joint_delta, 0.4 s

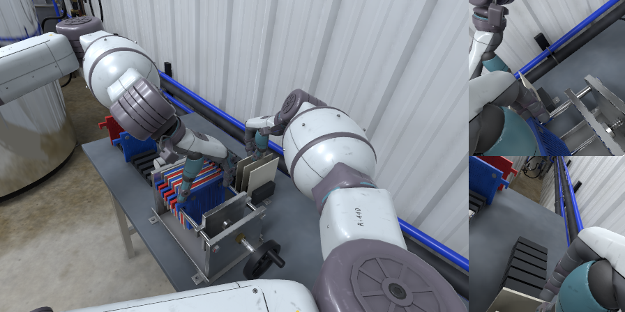R joints 130 37 -93 86 116 -54 -36, 829 -25 137, 1 8 -100, 22 97 8, 0, tips 21 47 153, 24 71 155, 9 55 93. L joints 136 27 -90 128 62 -91 94, 605 -81 171, 1 -1 -100, -99 11 -1, 107, tips 21 7 154, 30 -111 156, 5 -130 154. Torso joints 280. Base. Camera 323 -443 605, 57 57 -59, 74 -66 9

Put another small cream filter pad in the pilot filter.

R501500500499501498500500t501506498i501494498m500500498 L496504491504493503507485t500498500i500500500m501503500 T501 B500500500
